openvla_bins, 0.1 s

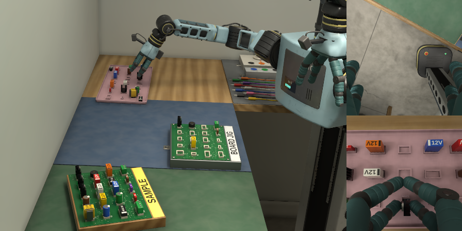R -148 -180 2109, -54 77 34, 2 -40 92, 0, tips 19 -8 130, 19 6 130, -19 14 131, -19 -12 131. L 336 -59 1160, -4 91 41, -44 -38 81, 112, tips 19 66 131, 19 -66 131, -19 -66 131, -19 66 131. Base. Camera 755, 5 -91 -40

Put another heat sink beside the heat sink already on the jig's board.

132 124 112 128 119 124 0 128 128 128 128 128 128 128 128 128 128 128 128 128 128 128 128 128 128 255 128 128 128 128 128 128 128 128 128 128 128 128 128 128 128
